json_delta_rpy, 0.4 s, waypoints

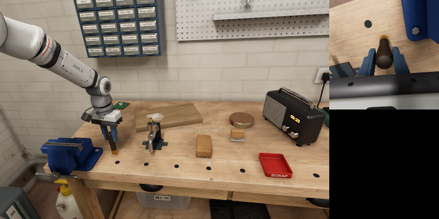R 480 -192 89, -1 0 -100, 41 91 0, 29. Camera -171 -385 550, 88 -4 -48, -8 -99 -6

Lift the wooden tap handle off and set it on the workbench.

{"arm": {"position": {"x": -0.6, "y": -0.2, "z": -11.3}, "rotation": {"roll": -0.1, "pitch": -0.2, "yaw": -0.2}, "grip": 0.18}}
